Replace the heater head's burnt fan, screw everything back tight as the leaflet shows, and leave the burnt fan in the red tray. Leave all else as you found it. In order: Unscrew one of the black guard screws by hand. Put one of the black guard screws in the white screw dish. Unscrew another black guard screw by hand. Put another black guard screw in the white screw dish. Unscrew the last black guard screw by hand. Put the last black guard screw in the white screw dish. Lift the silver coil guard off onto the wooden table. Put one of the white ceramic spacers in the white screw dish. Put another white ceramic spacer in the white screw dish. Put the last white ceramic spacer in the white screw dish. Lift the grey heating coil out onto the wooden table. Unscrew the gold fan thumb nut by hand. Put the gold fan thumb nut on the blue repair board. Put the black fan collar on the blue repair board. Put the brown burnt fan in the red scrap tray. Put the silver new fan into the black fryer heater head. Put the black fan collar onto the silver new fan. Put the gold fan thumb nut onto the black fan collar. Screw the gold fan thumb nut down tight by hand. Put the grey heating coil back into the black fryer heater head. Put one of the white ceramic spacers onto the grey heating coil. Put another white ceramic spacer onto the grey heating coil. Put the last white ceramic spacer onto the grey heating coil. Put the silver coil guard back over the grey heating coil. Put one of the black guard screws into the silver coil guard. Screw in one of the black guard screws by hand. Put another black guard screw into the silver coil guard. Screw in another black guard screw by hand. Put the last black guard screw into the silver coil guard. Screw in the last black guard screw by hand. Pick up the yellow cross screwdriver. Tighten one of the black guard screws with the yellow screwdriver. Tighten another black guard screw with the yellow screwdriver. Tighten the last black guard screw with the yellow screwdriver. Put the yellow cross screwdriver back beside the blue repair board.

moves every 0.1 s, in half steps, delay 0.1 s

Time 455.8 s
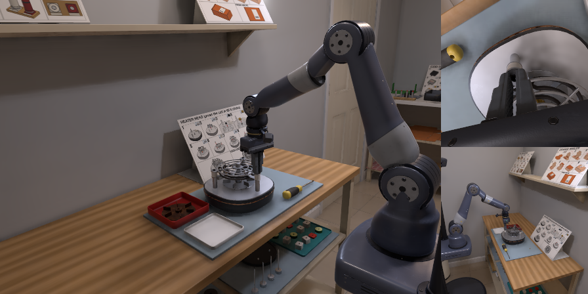C518 R528605505500600500417500445007e580500457

R502498499500596503500
R502498499501614502500
R502498499500618500500
R502498499498616501500
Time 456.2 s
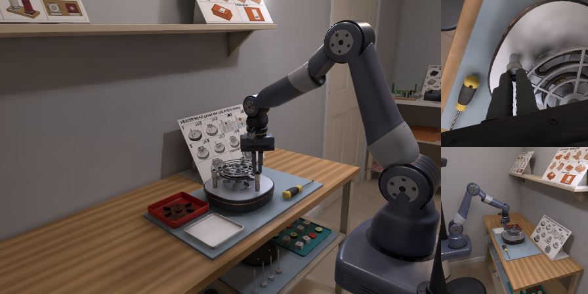C518 R528605505500600501401500513007e580500456

R502498499498616501500
R502498499498618501500
R502498499498616501500
R502498499498618501500
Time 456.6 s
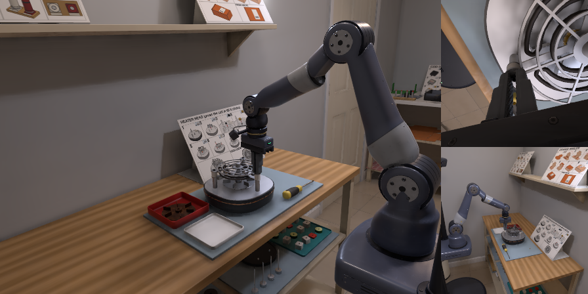C518 R528605505500600500447500585007e580500457

R502498499498618501500
R502498499500618500500
R502498499500616500500
R502498499500618503500
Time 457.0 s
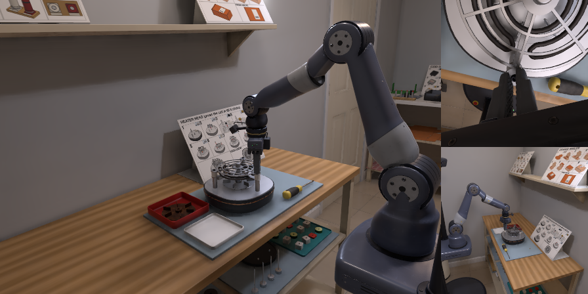C518 R528605505501600500533500595007e580500457

R502498499500618503500
R502498499498618501500
R502498499498618501500
R502498499500616503500
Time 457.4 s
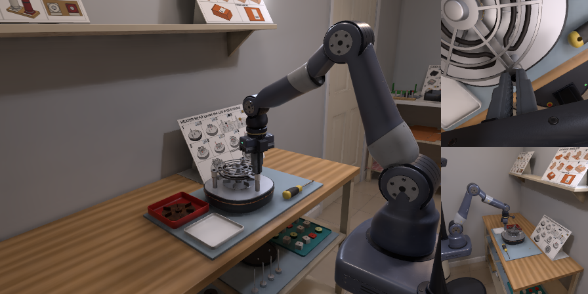C518 R528605505500600500594500533007e580500457

R502498499500618503500
R500498497498618501500
R500498497498618501500
R500498497498618501500
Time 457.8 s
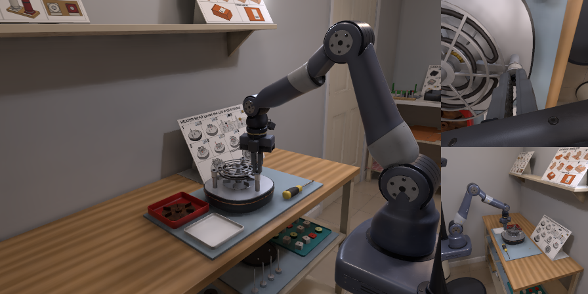C518 R528605505500600500585500447007e580500457

R500498497500616503500
R500498497501616502500
R502498499498618501500
R502498499498618501500
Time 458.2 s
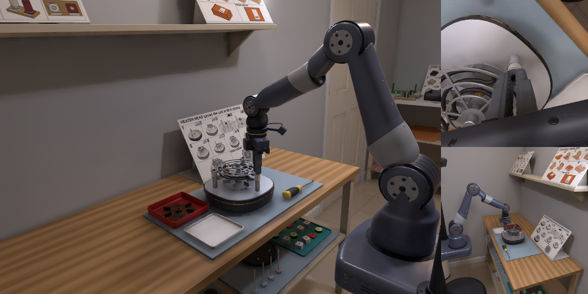C518 R528605505500600500512500401007e580500457

R502498499500606500500
R502496499500562500500
hold
hold
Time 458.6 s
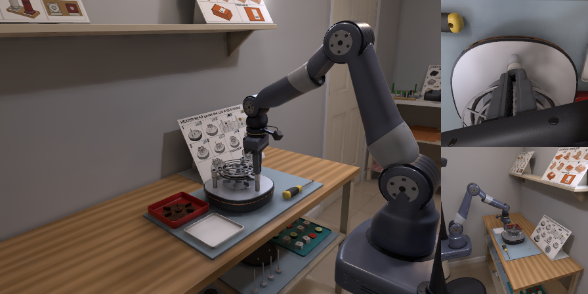C518 R528605505500600500453500412007e580500457

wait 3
R500494497
hold
hold
R502494499501500502510
hold
hold
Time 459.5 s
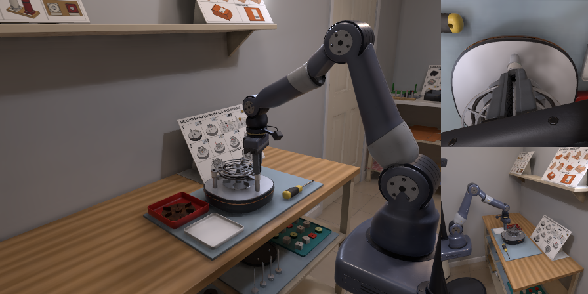C518 R528605505500600500453500412010e580500456

hold
hold
R502500499
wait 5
R501502502
hold
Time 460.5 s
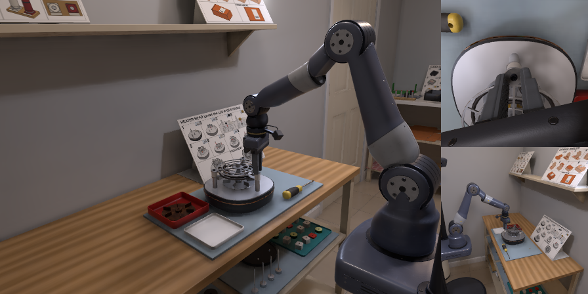C518 R528604505500600500453500412017e580500456

hold
R502498499
hold
R502494499
R502488499
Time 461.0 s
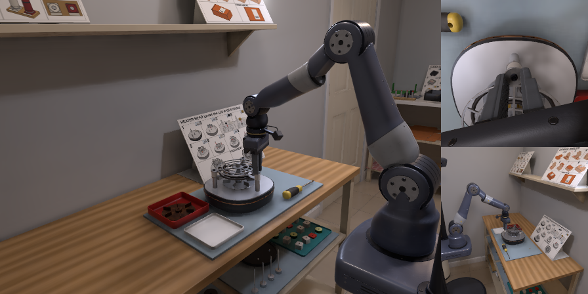C518 R528605505500600500453500412017e580500456

R506482501500498500500
R510476503500494500531
R523476508500484500500
R537480512500470500500
